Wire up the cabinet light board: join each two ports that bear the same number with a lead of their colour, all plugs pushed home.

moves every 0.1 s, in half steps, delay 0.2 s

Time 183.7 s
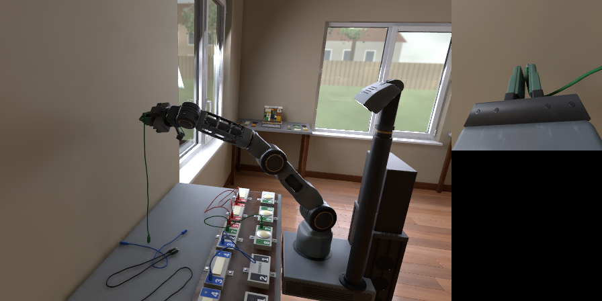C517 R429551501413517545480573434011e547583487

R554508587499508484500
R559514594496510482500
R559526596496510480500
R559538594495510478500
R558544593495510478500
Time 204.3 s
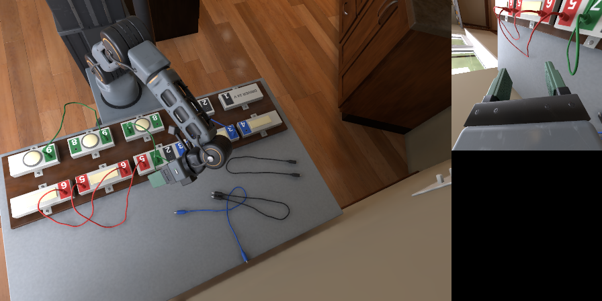C565 R473677304423561484539565565061e455622370

R546550459554462522500
R540556464554466522500
R534556470551470519500
R525552478543474517500
R514538488530482511500
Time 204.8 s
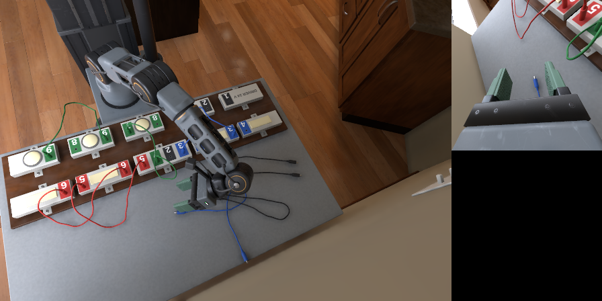C565 R486690293415551484498526596061e469646358

R509524492519490506500
R504510495
R501504498502498501500
hold
hold
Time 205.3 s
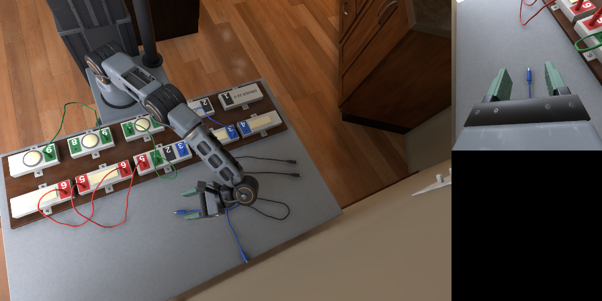C565 R490699289413547485483500598061e474661355

R496512499500502500461
R492526498
R487542496
R485548495498502499500
R487544494
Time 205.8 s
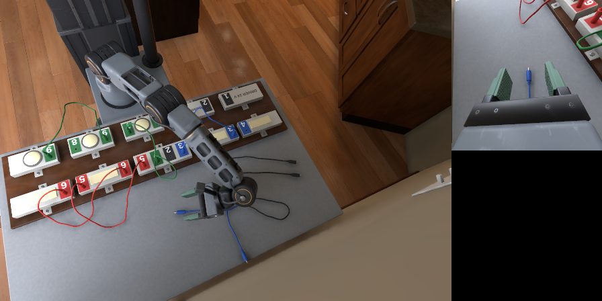C565 R489702289413547485483499599060e473662354

R491534495500500500500
R494522498
R496514499
hold
R500502500
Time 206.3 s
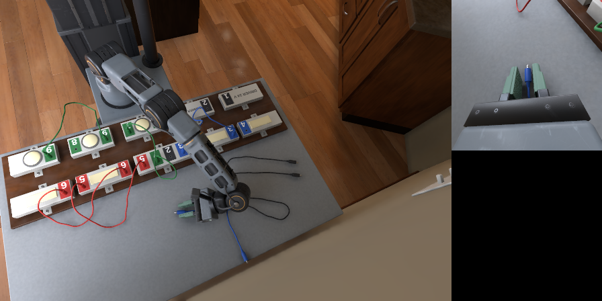C565 R486712288413547486484500599022e473665353

R501502498500500500478
hold
hold
hold
hold
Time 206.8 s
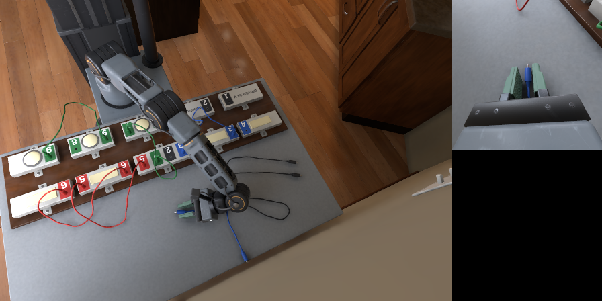C565 R486713288413547486484500599022e473666353

hold
hold
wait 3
R496496499
R490486493
R480472484
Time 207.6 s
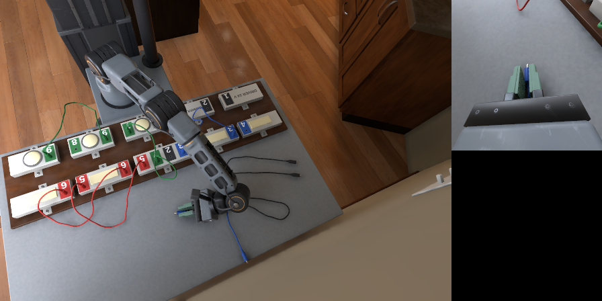C565 R486713287413547485484501599012e473666353

R470466476
R458468467
R449474460
R444478456
R444478456
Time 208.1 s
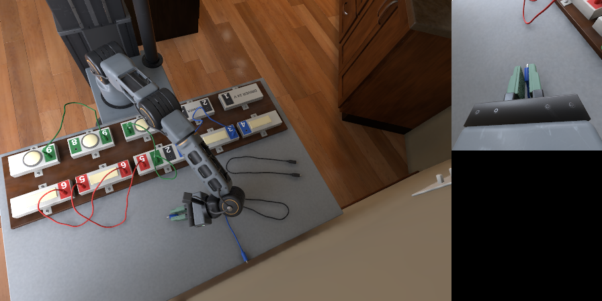C565 R479706282413547486484500599012e469661351

R446476457498500499500
R449470460494500498500
R460450467486502492500
R473426473477504485500
R485402481465508479500
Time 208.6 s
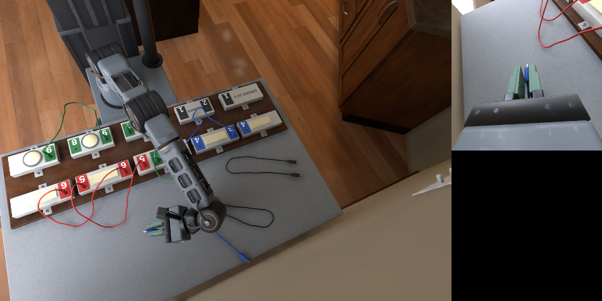C565 R464699270413547485484502599012e461657346

R493386488456510474500
R497376491451510469500
R497374491450510466500
R499376489448512464500
R501374490448512464500
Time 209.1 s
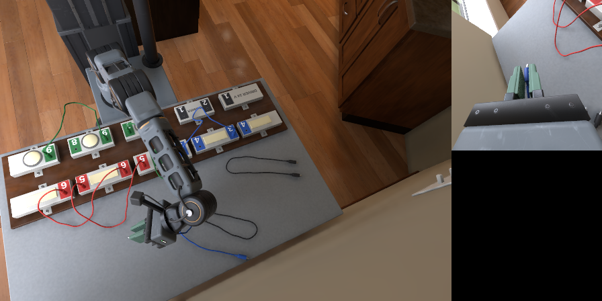C565 R460672266423558472496538592012e454639351

R501372490447512461500
R500374492447512459500
R500376492447510459500
R500382492451510462500
R500398494458508467500
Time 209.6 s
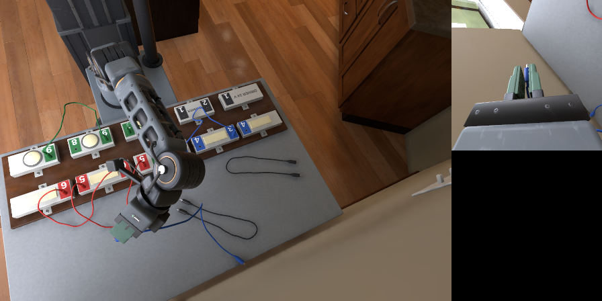C565 R460637263441563449527574562012e448626359

R502420494465506471500
R502434494471504477500
R501444496477504480500
R501450496479504481500
R501452496479502481500
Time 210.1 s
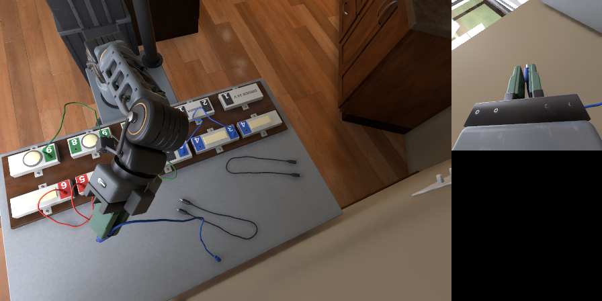C565 R460611262456556430554579529012e445623361

R503454497478502483500
R502460499482502484500
R502472499487502488500
R501482498492500493500
hold
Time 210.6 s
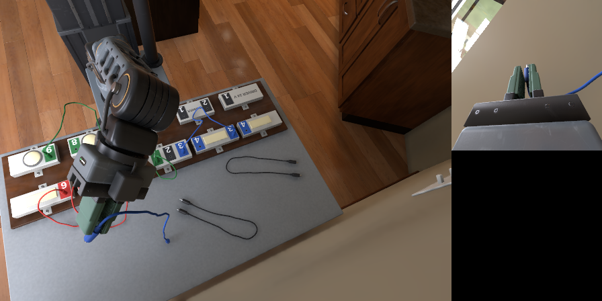C565 R460598261463548421568573513012e445624360

hold
R500500500
hold
hold
hold
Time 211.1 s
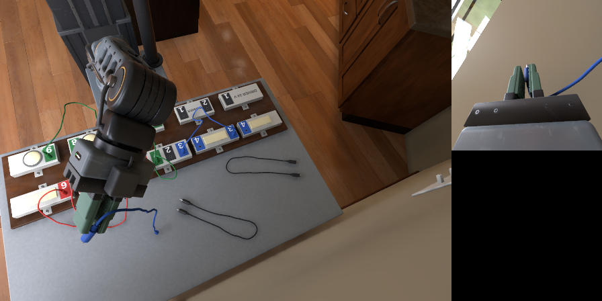C565 R460596261464546419570571510012e446624360

hold
hold
hold
hold
hold
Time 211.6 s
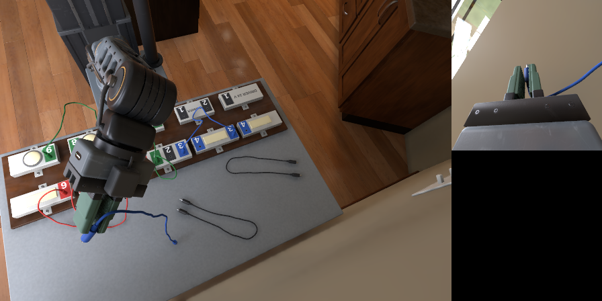C565 R460596261464546419570571510012e446624360

hold
R503510497501502496500
R508524494500502492500
R519544485501504484500
R529556481497506474500
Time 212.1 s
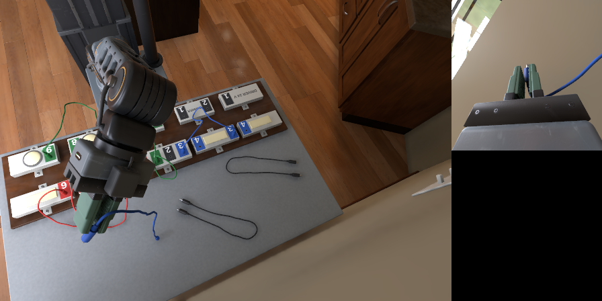C565 R461597261464547419571570510012e446625360

R545560469493506467500
R552552472490504464500
R552552488496502472500
R545556509505500483500
R544564534514496489500
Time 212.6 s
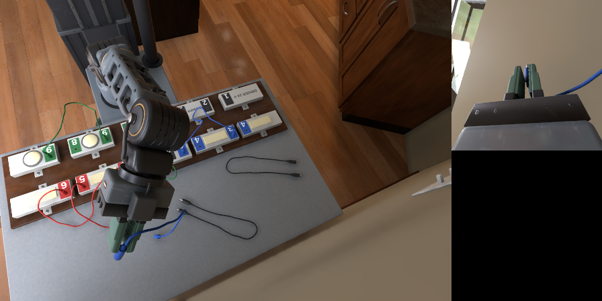C565 R470611255473551419586551503012e446625360

R547578554518494495500
R551576574518492495500
R560566587517492493500
R567558597516490490500
R570552600514488489500
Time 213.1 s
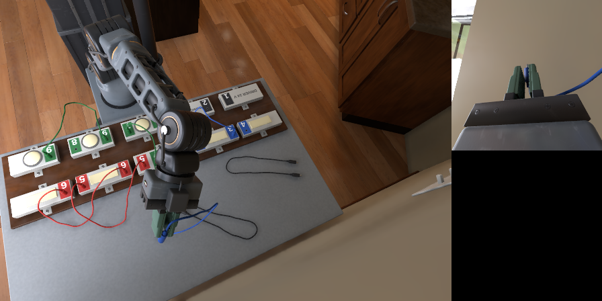C565 R484629265482562424591541512012e445617370

R572548603512488489500
R573548603510488488500
R574550601510488486500
R572548601512488487500
R572548601512488487500
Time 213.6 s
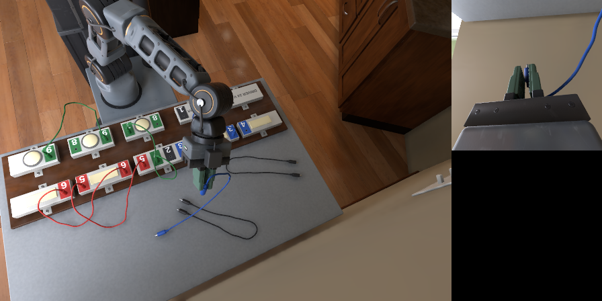C565 R503644293496571430592529525012e443610385

R574548601510488488500
R570548602512488489500
R565552603514490489500
R558556605514490489500
R551560609513490491500
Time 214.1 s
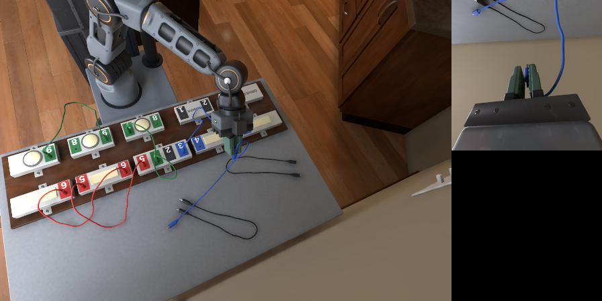C565 R523658321512578438591516538012e444608393

R543562609514492494500
R539566606516494496500
R535574598515494498500
R531578586513496500500
R519576562510498501500
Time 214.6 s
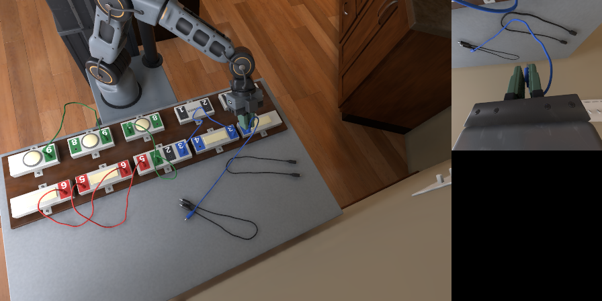C565 R536674351522584450589504546012e448609399

R511566539508500500500
R505546518504500499500
R500524506
R499510502
hold
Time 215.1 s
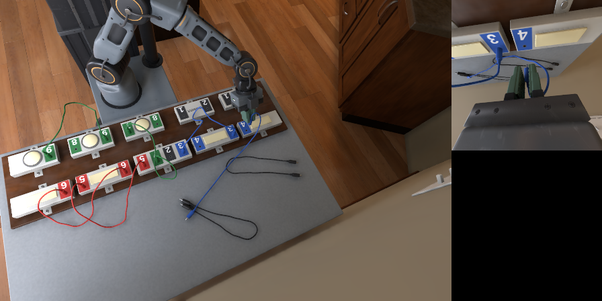C565 R542693366523587457588500547012e456612401

R501500498
hold
hold
hold
R498516499503500503500
R498530501507500504500
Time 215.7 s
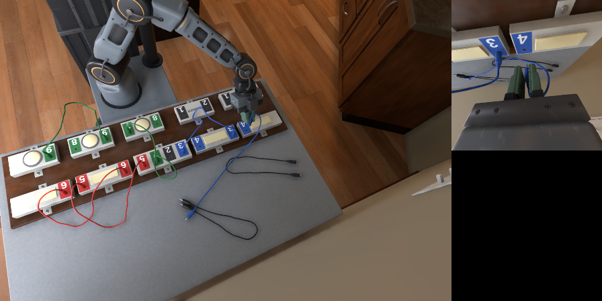C565 R542694366523587457588500547012e456612401

R500532500508500502500
R498524499
R498520499
R500516500
R500516500
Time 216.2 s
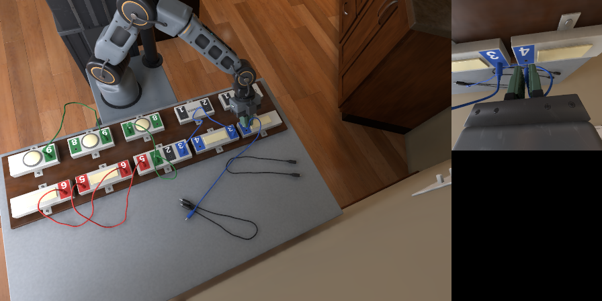C565 R541701366521590461588500547012e459614400

R500514500
R500512500
hold
hold
hold
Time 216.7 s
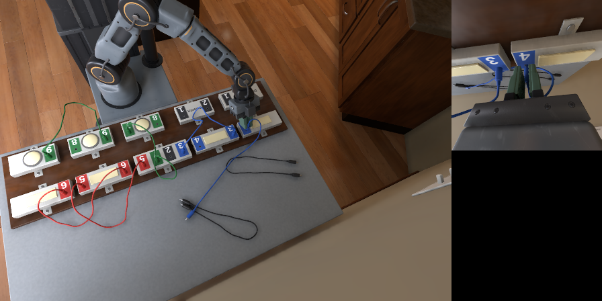C565 R541703366522589460588499547012e460614399

R500514500
R500516500
hold
R500516500
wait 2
R500502500
R500490500
R499490496
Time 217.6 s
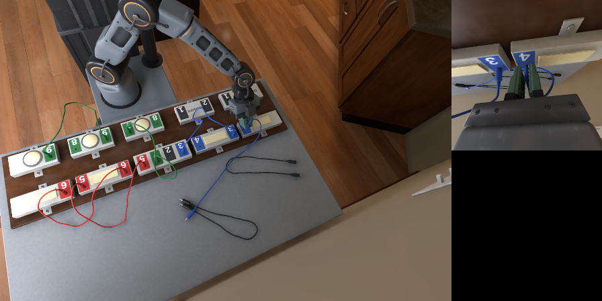C565 R541703366522589460588499547011e460615400

R500494494500500500500
R502504494
R501508498
R500510500
R500510500
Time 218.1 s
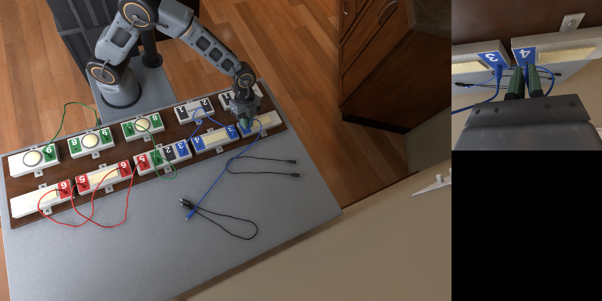C565 R541702365521590461588500548011e460614399

hold
hold
R500500500
R500492500
R502492499
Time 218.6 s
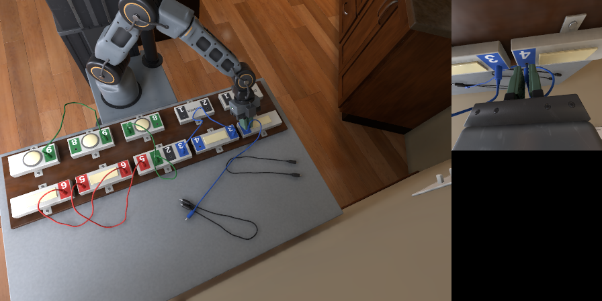C565 R541703365522589460588500548011e460615399

R503498497
R501506496
R501508498
R500510500
R499510502
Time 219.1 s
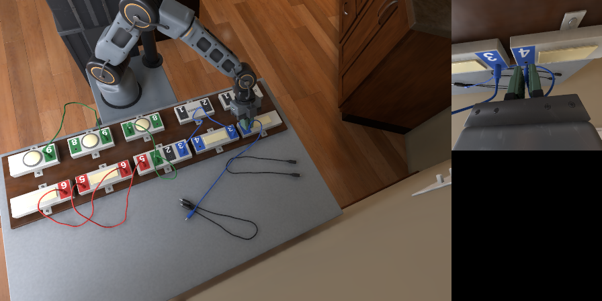C565 R542702364521590461588500548011e460615399

hold
hold
R500500500
R499492502
R495492503
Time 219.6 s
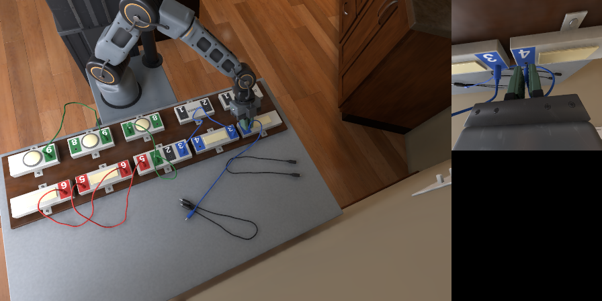C565 R542703364522589460588500548011e461615399

R492498506
R494506505
R499508502
R500510500
R500510500
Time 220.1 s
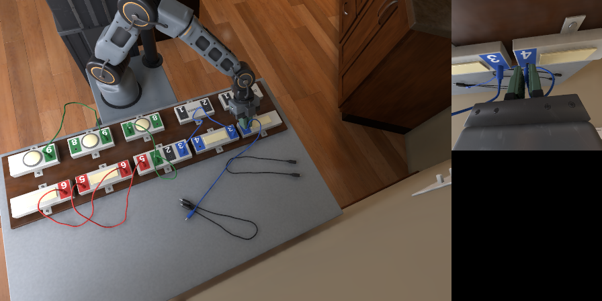C565 R541703365521590461588500548011e459614399

hold
hold
hold
R498510499499512502500
R500514500499524502500
R502518501501528502500
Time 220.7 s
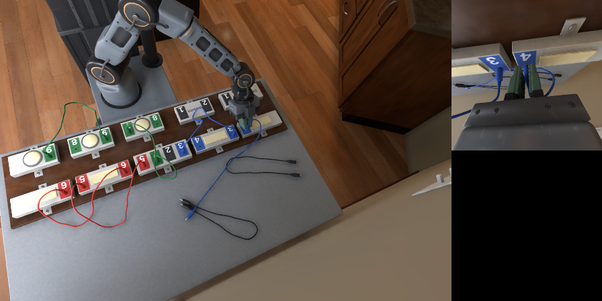C565 R541703365522589461588500548011e460614399

R502518501502524501500
R500520500502504501500
R498520499503484503500
R498520499503474503500
R498516499502474501500
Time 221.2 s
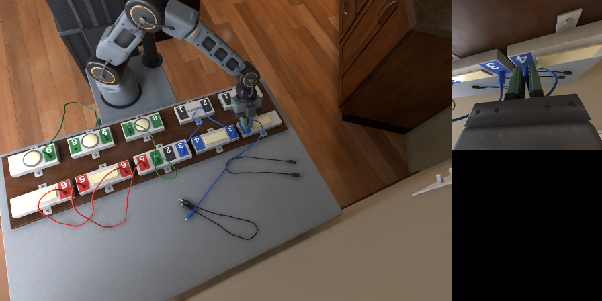C565 R542704366515589456595500532011e463616400

R498516499502484501500
R498516499503494503500
hold
hold
R500508500503500503510
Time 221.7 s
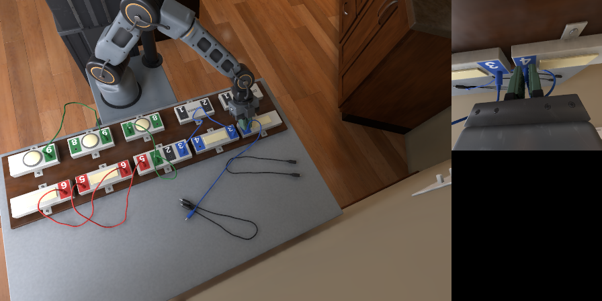C565 R541705366522589459588500547011e461615399

R500502500
R500500500
hold
R498494501
R498486501
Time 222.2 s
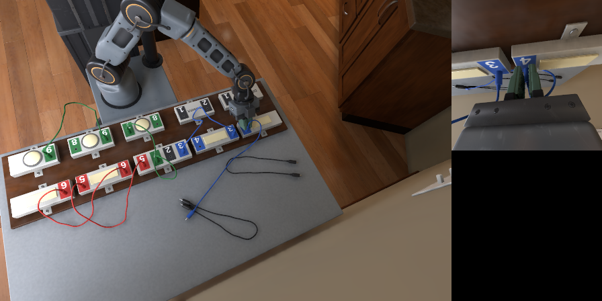C565 R541705366521589460588500547011e461615399

R496472505
R496460507499498502500
R493446502495490503500
R488436490489482507540
R481428467480472517500
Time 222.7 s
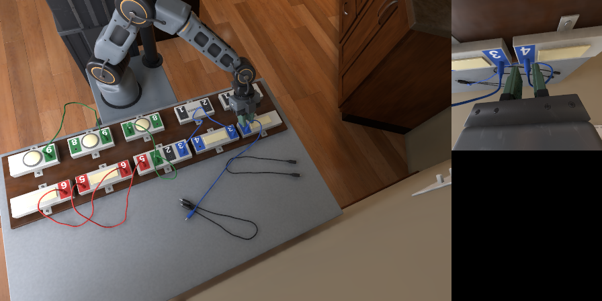C565 R540698367521589460587501549021e458613400

R474426446474462525500
R465432427471458535500
R459442415468458543500
R453456405471460550500
R450468402475464555500
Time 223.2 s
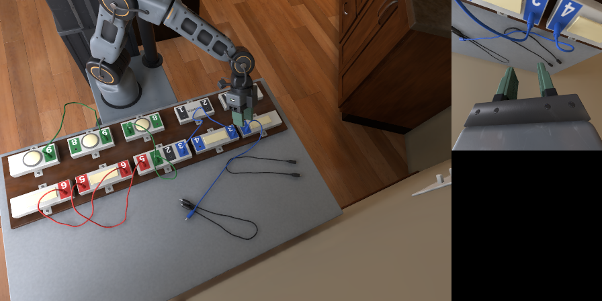C565 R533679353516584447564532570042e449609400

R450482402480468559500
R450496402484472560500
R451510404489474564500
R452518408495474567500
R454528415501476567500
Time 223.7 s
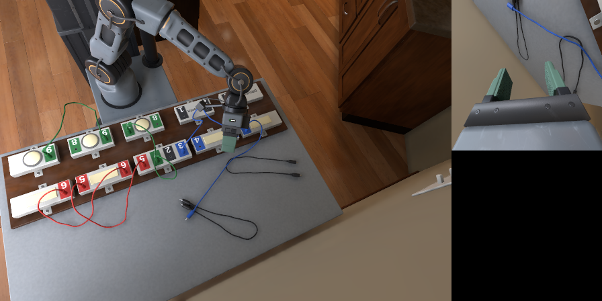C565 R519673327492574434512567573061e450610394

R455536420505478566500
R458544423510478566500
R460548430513480567500
R465554437516480565500
R469560445519480562500
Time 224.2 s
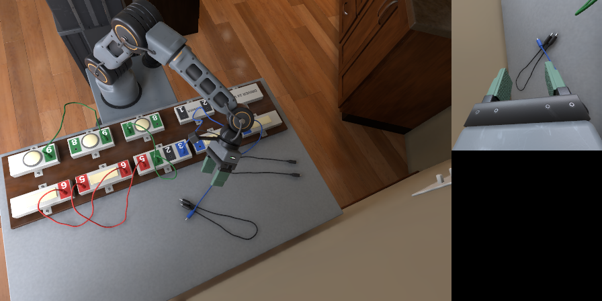C565 R507682304463563432456552573061e459618382

R473560457520482558500
R481554467519486549500
R487538480514490536500
R491524487508492521500
R495512494503496509500
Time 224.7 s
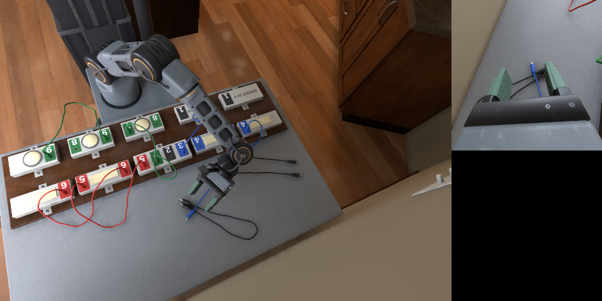C565 R500697292443549434428507569061e468632370

hold
hold
R499498502500500500500
R500500500500500500461
R497504495505498497500
R492510491508496494500
